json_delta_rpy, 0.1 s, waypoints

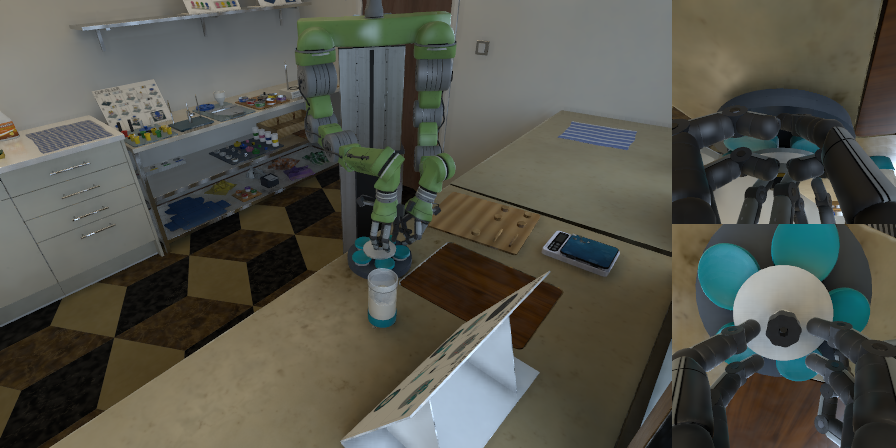R 521 2 77, 0 0 -100, -91 42 0, 39, tips 18 -28 146, 18 28 146, -18 28 146, -18 -28 147. L 471 66 39, 22 -40 -89, 88 48 0, 0, tips 0 0 147, 18 -11 108, -18 -11 108, -18 11 108. Base. Camera 1484 -105 759, -84 -3 -54, -1 100 -5

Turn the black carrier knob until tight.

{"right": {"position": {"x": -8.0, "y": 2.4, "z": 0.3}, "rotation": {"roll": 0.2, "pitch": 0.1, "yaw": 29.3}, "grip": 0.25, "thumb": {"thumb_x": 0.0, "thumb_y": 6.0, "thumb_z": 0.0}, "index": {"index_x": 0.0, "index_y": -6.0, "index_z": 0.0}, "middle": {"middle_x": 0.0, "middle_y": -6.0, "middle_z": 0.0}, "ring": {"ring_x": 0.0, "ring_y": 6.5, "ring_z": 0.0}}, "left": {"position": {"x": -0.4, "y": -0.5, "z": -3.1}, "rotation": {"roll": 0.3, "pitch": 0.3, "yaw": 0.6}, "thumb": {"thumb_x": 1.2, "thumb_y": 2.3, "thumb_z": 1.6}, "index": {"index_x": 0.0, "index_y": -0.7, "index_z": 0.7}, "middle": {"middle_x": 0.0, "middle_y": -0.1, "middle_z": -0.1}, "ring": {"ring_x": 0.0, "ring_y": 0.4, "ring_z": -0.1}}, "base": {"forward": -0.3, "left": 0.6, "turn_left": 0.0}}
